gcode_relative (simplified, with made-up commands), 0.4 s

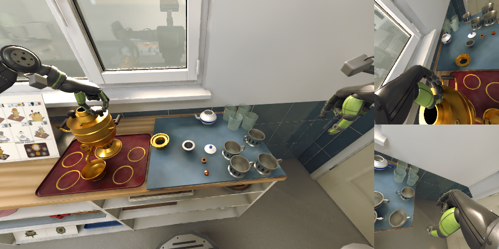R 341 -441 303, -1 -1 -100, 88 -48 0, 38, tips 15 10 124, 15 84 125, 6 43 74, -10 40 66, -22 39 60. L 552 299 245, -1 1 -100, -60 80 1, 19, tips 15 -30 124, 23 -63 125, 6 -64 125, -10 -41 57, -22 -42 51. Base. Head -6 42. Camera 104 -9 544, 74 -7 -67, -10 -100 0

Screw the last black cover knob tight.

T1 G91 G1 X0.0 Y0.0 Z0.0 A0.0 B0.0 C0.0 S38.1
T2 G91 G1 X-0.1 Y0.3 Z0.3 A-0.1 B-0.3 C4.8 S24.7
T2 M100 (thumb) 2.2 10.3 2.2
T2 M100 (index) 0.8 -6.5 1.2
T2 M100 (middle) -0.7 -8.9 2.2
T2 M100 (ring) 1.3 0.3 0.3
